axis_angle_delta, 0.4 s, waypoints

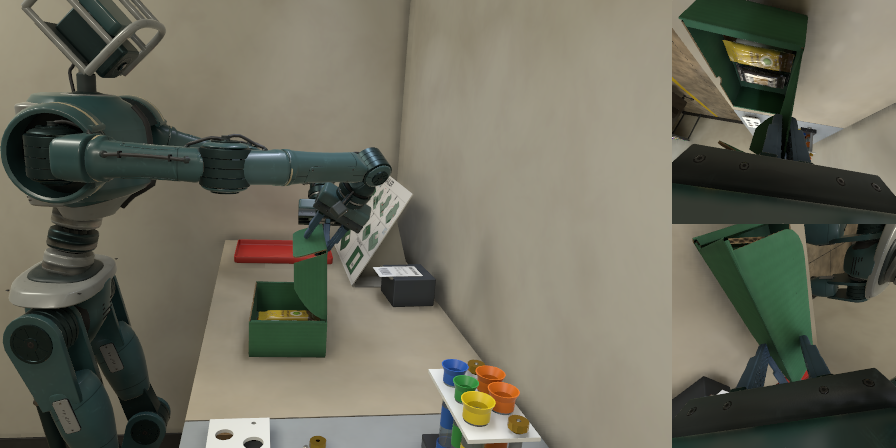R 527 -73 1068, -46 35 -82, -87 0 49, 43. L 534 -6 1023, -1 -66 -75, 100 -1 0, 8. Base. Camera 490 -1264 1403, 6 97 -24, 100 -5 5

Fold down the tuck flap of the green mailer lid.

right position: -0.2 -0.2 -0.6; rotation: -0.06 -0.71 0.71 2.1; gripper: 3.9
left position: -0.2 1.5 -0.1; rotation: 0.25 0.22 0.94 2.1; gripper: 3.0
base: 0.0 0.0 0.0
